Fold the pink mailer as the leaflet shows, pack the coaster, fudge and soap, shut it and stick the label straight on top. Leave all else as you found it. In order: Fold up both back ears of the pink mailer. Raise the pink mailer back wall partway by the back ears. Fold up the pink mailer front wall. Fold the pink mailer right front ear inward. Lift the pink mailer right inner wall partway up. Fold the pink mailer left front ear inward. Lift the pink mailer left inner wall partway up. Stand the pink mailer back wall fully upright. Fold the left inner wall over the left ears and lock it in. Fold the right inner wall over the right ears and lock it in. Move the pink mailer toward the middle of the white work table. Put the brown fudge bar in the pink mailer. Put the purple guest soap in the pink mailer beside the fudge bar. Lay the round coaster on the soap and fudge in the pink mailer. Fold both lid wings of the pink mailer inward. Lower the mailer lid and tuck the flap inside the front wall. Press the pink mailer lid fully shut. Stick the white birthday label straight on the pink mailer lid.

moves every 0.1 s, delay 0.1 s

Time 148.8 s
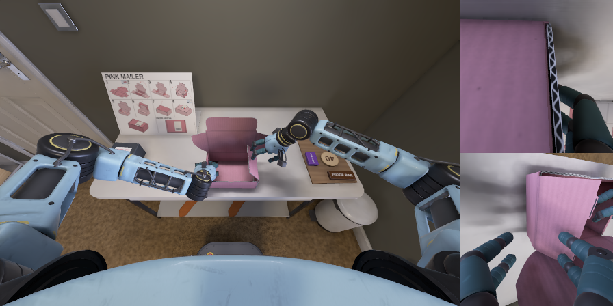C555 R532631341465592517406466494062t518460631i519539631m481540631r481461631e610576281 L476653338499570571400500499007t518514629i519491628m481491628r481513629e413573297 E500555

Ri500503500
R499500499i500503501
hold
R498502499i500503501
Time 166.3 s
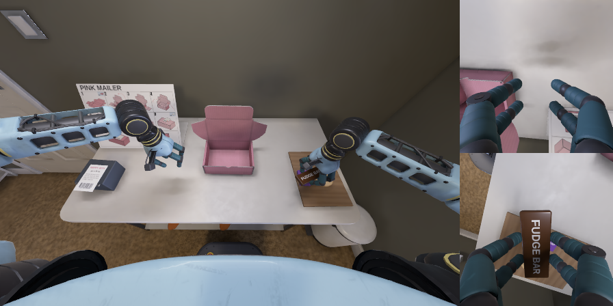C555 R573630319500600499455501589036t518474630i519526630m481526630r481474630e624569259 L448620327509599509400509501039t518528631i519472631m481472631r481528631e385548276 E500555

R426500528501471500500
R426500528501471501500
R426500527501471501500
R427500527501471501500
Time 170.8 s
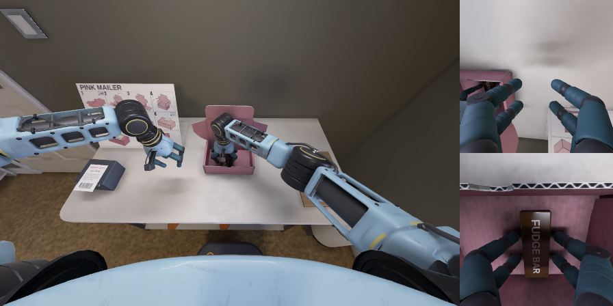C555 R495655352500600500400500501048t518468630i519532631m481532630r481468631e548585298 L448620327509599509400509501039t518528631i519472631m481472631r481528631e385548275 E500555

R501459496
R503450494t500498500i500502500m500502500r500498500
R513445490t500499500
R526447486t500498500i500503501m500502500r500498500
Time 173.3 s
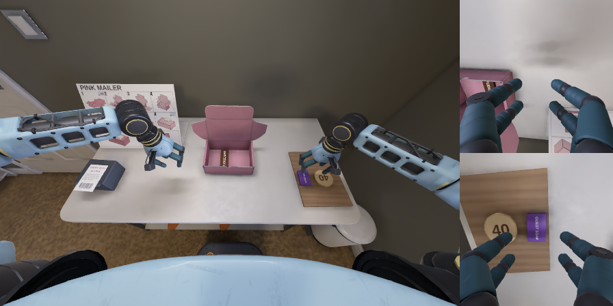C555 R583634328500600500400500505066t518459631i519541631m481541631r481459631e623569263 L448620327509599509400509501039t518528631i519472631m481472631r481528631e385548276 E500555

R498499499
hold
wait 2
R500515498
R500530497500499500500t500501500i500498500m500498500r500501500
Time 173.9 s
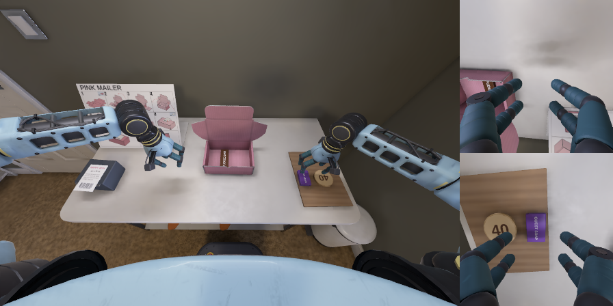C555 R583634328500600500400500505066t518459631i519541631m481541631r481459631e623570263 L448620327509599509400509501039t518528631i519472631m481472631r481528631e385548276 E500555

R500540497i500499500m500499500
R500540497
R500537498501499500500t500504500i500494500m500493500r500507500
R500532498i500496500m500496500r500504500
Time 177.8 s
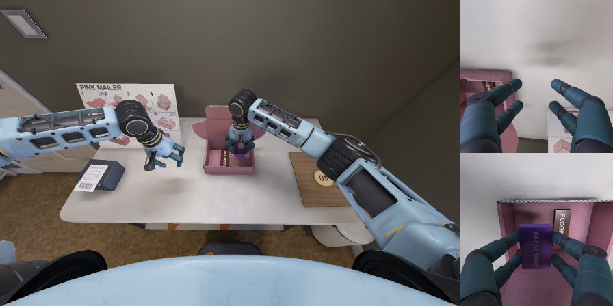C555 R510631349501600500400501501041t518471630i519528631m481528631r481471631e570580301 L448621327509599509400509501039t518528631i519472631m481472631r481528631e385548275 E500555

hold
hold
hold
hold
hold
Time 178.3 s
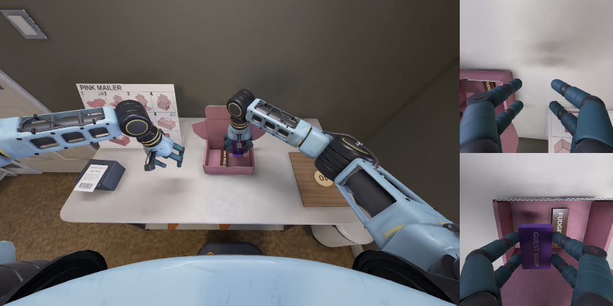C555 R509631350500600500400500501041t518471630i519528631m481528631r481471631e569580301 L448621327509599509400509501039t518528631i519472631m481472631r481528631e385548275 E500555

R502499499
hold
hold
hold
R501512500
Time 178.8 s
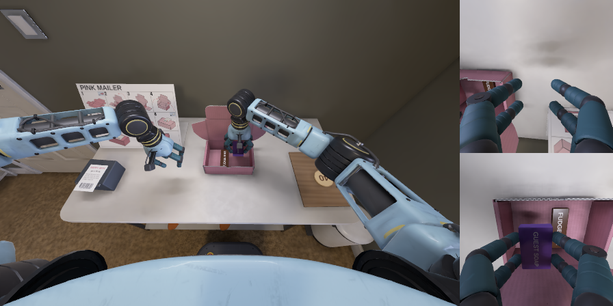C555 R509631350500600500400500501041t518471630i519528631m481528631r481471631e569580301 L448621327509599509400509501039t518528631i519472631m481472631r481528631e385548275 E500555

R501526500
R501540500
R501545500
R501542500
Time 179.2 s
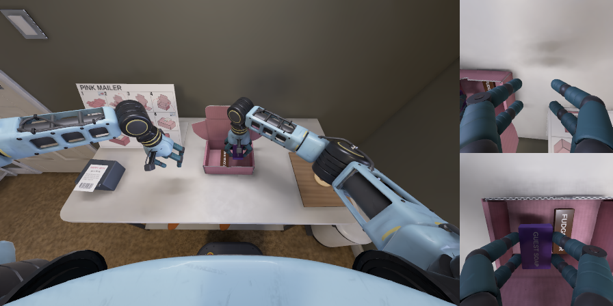C555 R509640350500600500400500501041t518471630i519528631m481528631r481471631e568583300 L448621327509599509400509501039t518528631i519472631m481472631r481528631e385548275 E500555

R501535500
R501529499
R501524499t500503500i500494499m500494499r500507499
R501516499t500501500i500498500m500498500r500502500
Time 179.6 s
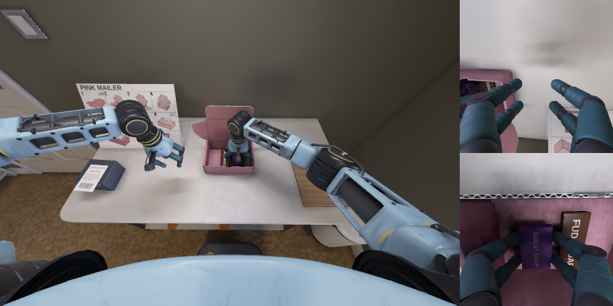C555 R510653350500600500400500501041t518471630i519528631m481528631r481471631e565587298 L448621327509599509400509501039t518528631i519472631m481472631r481528631e385548275 E500555

Rt500499500i500501500m500501500r500499500
Rt500497500i500503500m500503500r500497500
R501499499
hold
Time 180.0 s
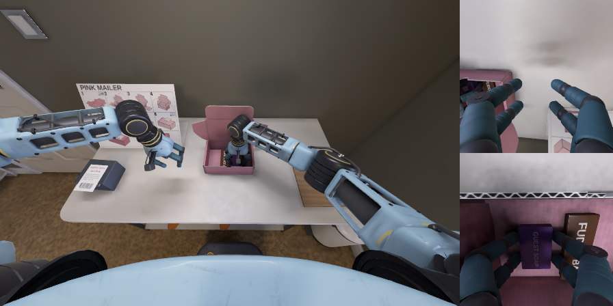C555 R510656351500600500400500501045t518469631i519530631m481530631r481469631e564588298 L448621327509599509400509501039t518528631i519472631m481472631r481528631e385548275 E500555

Rt500498500i500503500m500503500r500497500
Rt500498500i500503500m500503500
R501498499
hold
R501496499t500499500i500503500m500503500r500498500
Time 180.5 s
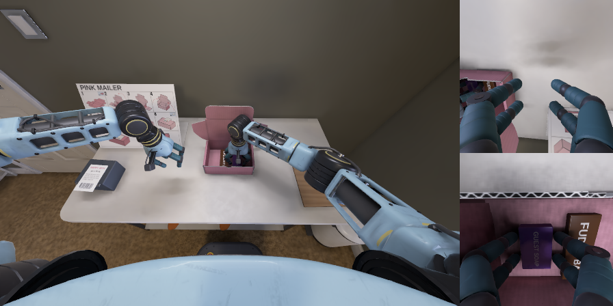C555 R510656351500600500400500501050t518466631i519532631m481533631r481467631e564588298 L448621327509599509400509501039t518528631i519472631m481472631r481528631e385548275 E500555

R501486499t500498500i500503500r500498500
R501472498i500503500m500503500r500497500
R500456497r500498500e510484508
R503446495t500497500i500503500m500503500r500497500
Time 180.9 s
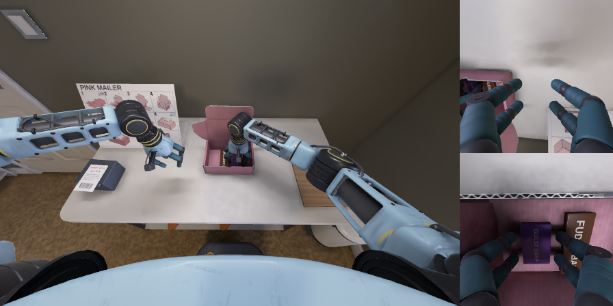C555 R510652350500600500400500501054t518465631i519535631m481535631r481465631e566587298 L448621327509599509400509501039t518528631i519472631m481472631r481528631e385548275 E500555

R515444492i500503500
R531451488t500495500i500505500m500505500r500496500
R552468485
R567486483499499500500t500495500i500505500m500505500r500495500
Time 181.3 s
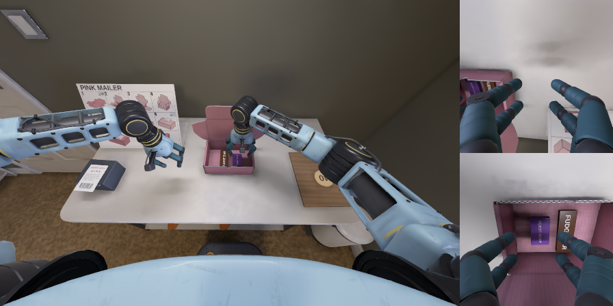C555 R514634348500600501400500501060t518462631i519538631m481538631r481462631e574582300 L448621327509599509400509501039t518528631i519472631m481472631r481528631e385548275 E500555

R576499481
R579504481t500496500i500505500m500505500r500495500
R579505480r500496500
R579504481499500499500t500496500i500505500m500505500r500495500
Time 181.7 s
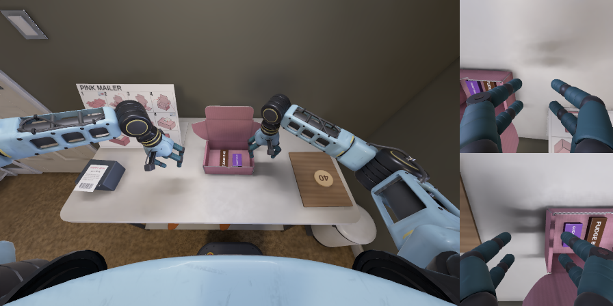C555 R537631343499600501400499500070t518457631i519542631m481542631r481458631e595581291 L448621327509599509400509501039t518528631i519472631m481472631r481528631e385548275 E500555

R579504481r500496500
R579504481t500495500i500505500m500505500r500495500
R579504481r500496500
R578504481t500495500i500505500m500505500r500495500
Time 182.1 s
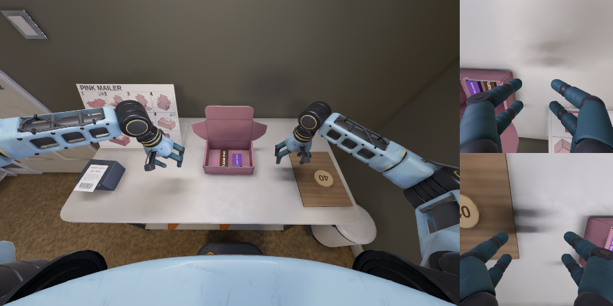C555 R564632337500600501400500500078t518453631i519547631m481547631r481453631e613577277 L448621327509599509400509501039t518528631i519472631m481472631r481528631e385548276 E500555

R577504481r500496500
R574503481500499499500t500496500i500504500m500504500r500496500
R564502484
R551501487
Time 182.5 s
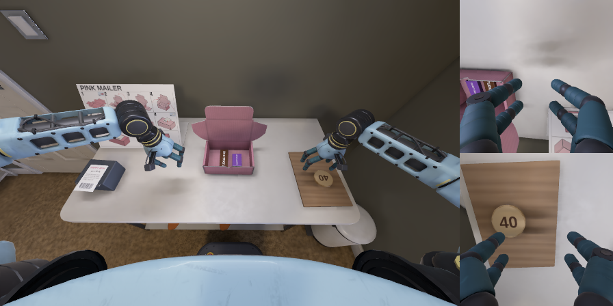C555 R591634331500600500400500500087t518448631i519551631m481551631r481448631e623568262 L448621327509599509400509501039t518528631i519472631m481472631r481528631e385548276 E500555

R531501492
hold
hold
hold
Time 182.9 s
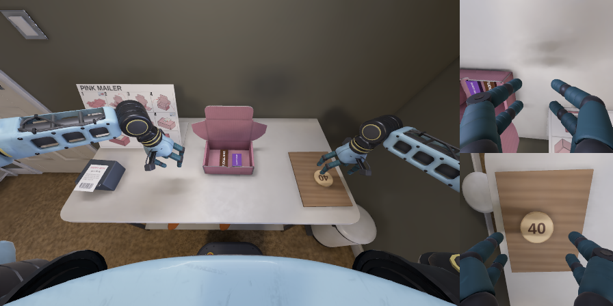C555 R605635328500600501400500499090t518446631i519553631m481553631r481447631e626563256 L448621327509599509400509501039t518528631i519472631m481472631r481528631e385548276 E500555

hold
hold
R499499499
R498499499
hold
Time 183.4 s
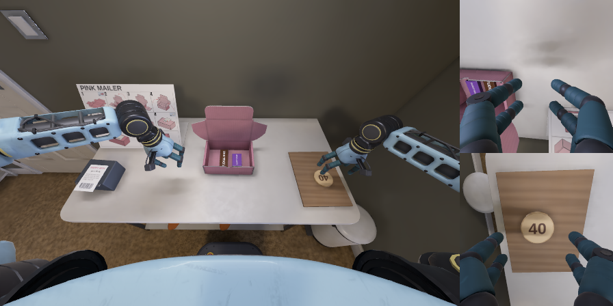C555 R605635328500600500400500499091t518446631i519553631m481553631r481447631e626563256 L448621327509599509400509501039t518528631i519472631m481472631r481528631e385548276 E500555

hold
hold
R498515499
R497530499t500501500i500499500m500499500r500501500
R497540498
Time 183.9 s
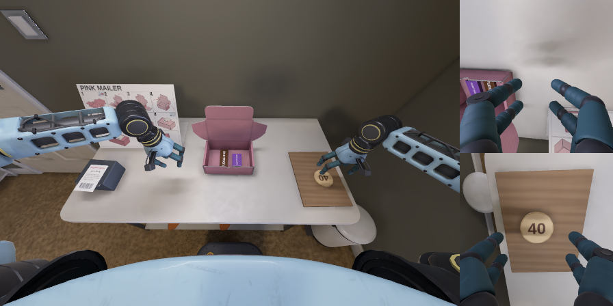C555 R604636328500600500400500499091t518446631i519553631m481553631r481447631e626564256 L448621327509599509400509501039t518528631i519472631m481472631r481528631e385548276 E500555

R498541498t500502500m500498500e495513508
R499537498t500506501i500493501m500492501r500507501
R499532499t500504500i500496500m500496500r500504500
R500520499t500504501i500495501m500495501r500505501
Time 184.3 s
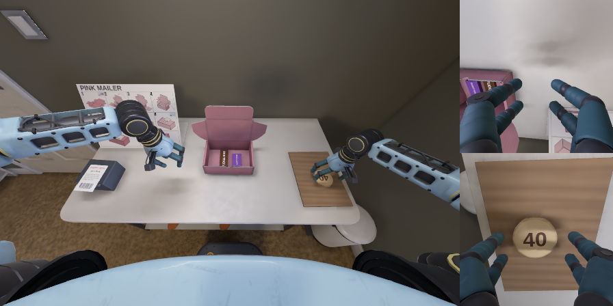C555 R604650327500600500400500500087t518449631i519552631m481551631r481448631e624569258 L448621327509599509400509501039t518528631i519472631m481472631r481528631e385548276 E500555

R500510499t500503500i500497500m500498500r500502500
Rt500503500i500496500m500496500r500503500
Rt500506500i500492500m500491500r500508500
R499499499t500501500i500499500m500498500r500501500
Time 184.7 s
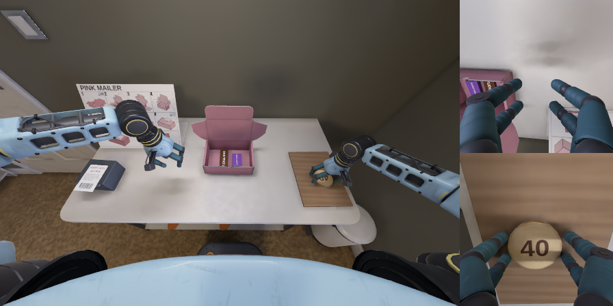C555 R604655327500600500400500499077t518453631i519546632m481546631r481453632e624571259 L448621327509599509400509501039t518528631i519472631m481472631r481528631e385548276 E500555

Rt500505500i500493500m500492500r500507500
Rt500501500i500499500m500499500r500501500
Rt500505500i500493500m500493500r500507500
Rt500505500i500493500m500492500r500507500
Rm500492499r500507499
Rt500505499i500492499m500491499r500508499
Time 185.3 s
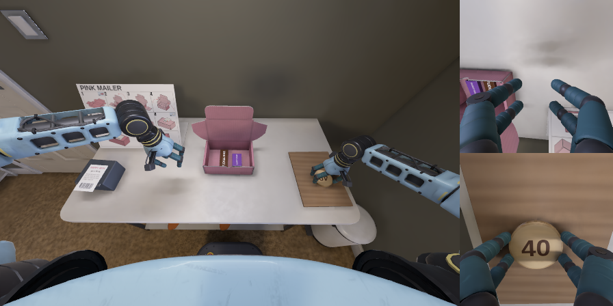C555 R604655327500600500400500499067t518458631i519541632m481540632r481458632e624571259 L448621327509599509400509501039t518528631i519472631m481472631r481528631e385548276 E500555

hold
Rt500505500
R500498499r500508500
R500488499
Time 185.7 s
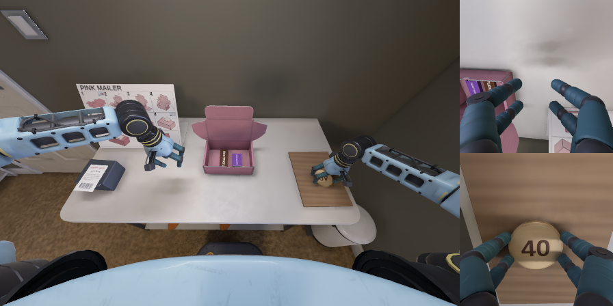C555 R604655327500600500400500499066t519458631i519540631m481540631r481458631e624571259 L448621327509599509400509501039t518528631i519472631m481472631r481528631e385548276 E500555

R500476499
R499462499
R497453500
R486447503
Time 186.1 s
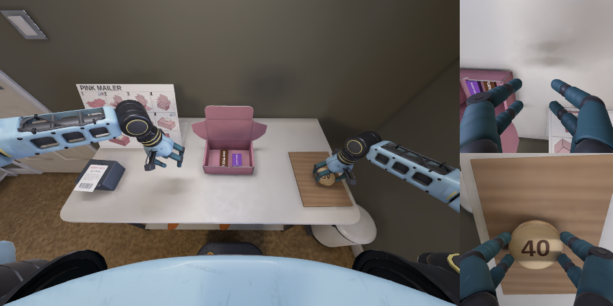C555 R604649327500600501400500499066t519458631i519540631m481540631r481458631e625568258 L448621327509599509400509501039t518528631i519472631m481472631r481528631e385548276 E500555

R470448506
R451461510
R437477513
R429491515
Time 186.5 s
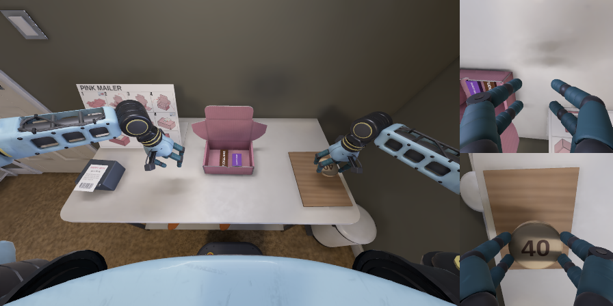C555 R595632329501600501400501500066t519458631i519540631m481540631r481458631e625565259 L448621327509599509400509501039t518528631i519472631m481472631r481528631e385548276 E500555

R427497516e473523544
R427499516500501501500
R427499516
R426499515
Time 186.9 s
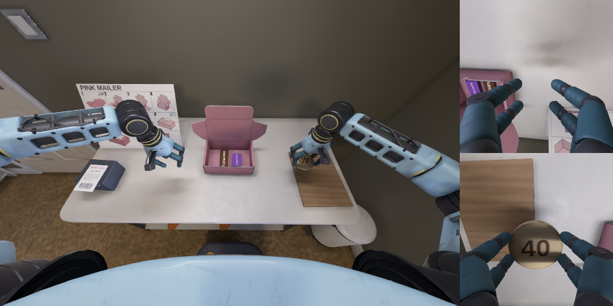C555 R571629335501600500400501500066t519458631i519540631m481540631r481458631e616573273 L448621327509599509400509501039t518528631i519472631m481472631r481528631e385548276 E500555

R426499515500500500500
R427499515
R427499515
R427499515
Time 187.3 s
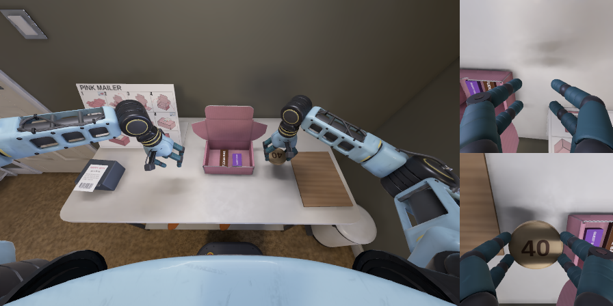C555 R545629340501600500400501500066t519458631i519540631m481540631r481458631e600579288 L448620327509599509400509501039t518528631i519472631m481472631r481528631e385548276 E500555

R427499515
R428500515
R431499515501501501500
R441499512
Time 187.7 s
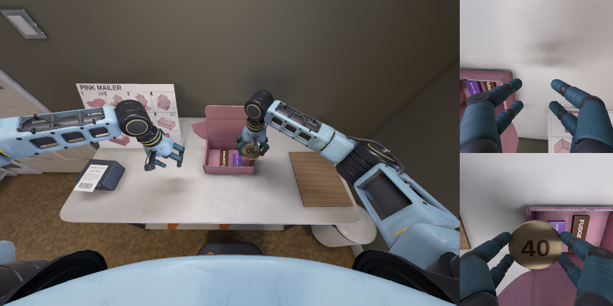C555 R520629346501600499400501500066t519458631i519540631m481540631r481458631e579581299 L448620327509599509400509501039t518528631i519472631m481472631r481528631e385548275 E500555

R454499509
R474500505
R489500502
hold
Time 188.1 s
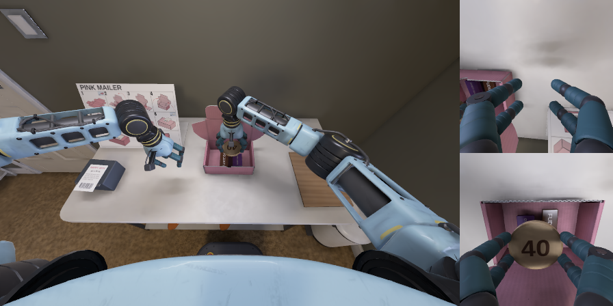C555 R502629349501600499400501501066t519458631i519540631m481540631r481458631e562579303 L448621327509599509400509501039t518528631i519472631m481472631r481528631e385548275 E500555

hold
hold
hold
hold
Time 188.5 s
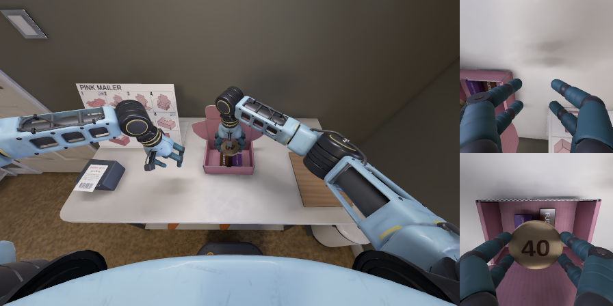C555 R501629350500600500400500501066t519458631i519540631m481540631r481458631e561579303 L448620327509599509400509501039t518528631i519472631m481472631r481528631e385548275 E500555

R502499499
R503500499
hold
hold
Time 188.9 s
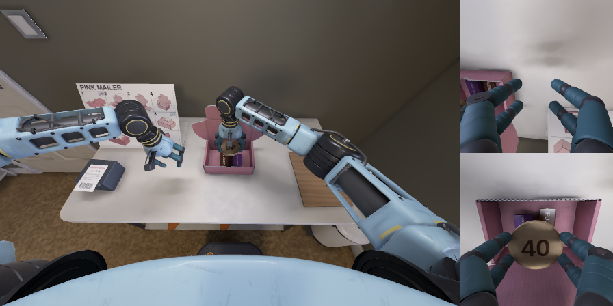C555 R501629350500600500400500501066t519458631i519540631m481540631r481458631e562579303 L448621327509599509400509501039t518528631i519472631m481472631r481528631e385548275 E500555

R501499499
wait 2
B500500499
B501499497
B502498496
hold
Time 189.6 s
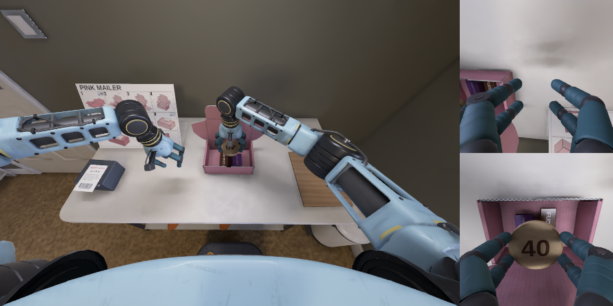C555 R502629350500600500400500501066t519458631i519540631m481540631r481458631e562579303 L448621327509599509400509501039t518528631i519472631m481472631r481528631e385548276 E500555

hold
hold
hold
hold
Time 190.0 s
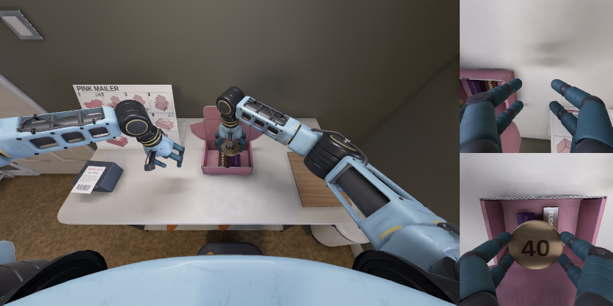C555 R501629350500600500400500501066t519458631i519540631m481540631r481458631e562579302 L448621326509599509400509501039t518528631i519472631m481472631r481528631e385548275 E500555

hold
hold
R500511499 L506494505501509501500
R499524499 L510488510501519501500
